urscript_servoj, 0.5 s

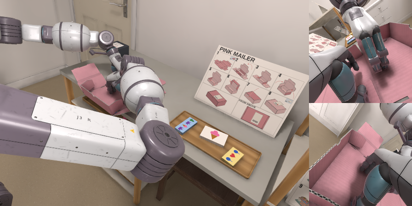R joints 85 38 -70 99 77 -55 -37, 710 -10 23, 17 1 -99, 8 100 2, 87, tips 20 4 153, 29 111 155, 5 111 155. L joints 91 33 -73 73 111 -60 -67, 792 42 22, 0 -19 -98, 2 98 -19, 30, tips 24 -23 135, 25 -92 135, 9 -54 93. Torso joints 418. Base. Camera 135 -665 641, 64 47 -60, 64 -76 9
servoj([1.4766, 0.6561, -1.2206, 1.7239, 1.3446, -0.9545, -0.6432]) # right
rq_move(69) # right
set_thumb([0.020, 0.004, 0.153]) # right
set_index([0.029, 0.111, 0.155]) # right
set_middle([0.005, 0.111, 0.155]) # right
servoj([1.5901, 0.5717, -1.2743, 1.2790, 1.9382, -1.0427, -1.1777]) # left
rq_move(191) # left
set_thumb([0.024, -0.023, 0.135]) # left
set_index([0.025, -0.092, 0.135]) # left
set_middle([0.009, -0.054, 0.093]) # left
set_torso([0.418])
set_base([0.000, 0.000, 0.0000])

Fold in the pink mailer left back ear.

servoj([1.4675, 0.6516, -1.2268, 1.7075, 1.3447, -0.9473, -0.6604]) # right
rq_move(71) # right
set_thumb([0.021, 0.005, 0.153]) # right
set_index([0.030, 0.110, 0.154]) # right
servoj([1.6095, 0.5623, -1.3120, 1.2740, 1.9263, -1.0262, -1.1659]) # left
rq_move(193) # left
set_thumb([0.024, -0.024, 0.134]) # left
set_index([0.024, -0.092, 0.135]) # left
set_torso([0.417])
set_base([0.000, 0.000, 0.0001])
